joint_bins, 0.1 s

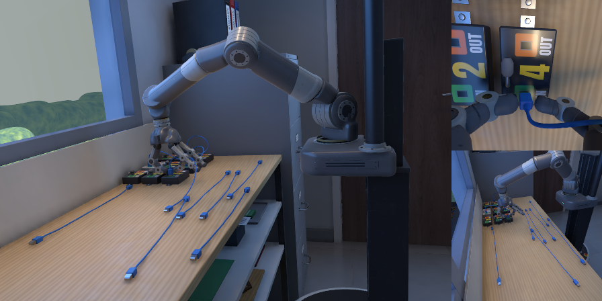R joints -42 51 -51 85 -116 -82 5, 655 102 44, -8 0 -100, -100 -2 8, 19, tips 0 -23 158, 30 124 157, 0 20 160, -30 122 159. Torso joints 710. Base. Camera -11 1330 378, 33 -92 -19, -94 -32 -9

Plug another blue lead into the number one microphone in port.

128 128 128 128 128 128 128 20 128 129 128 128 128 128 128 126 128 128 128 128 128 128 128 128
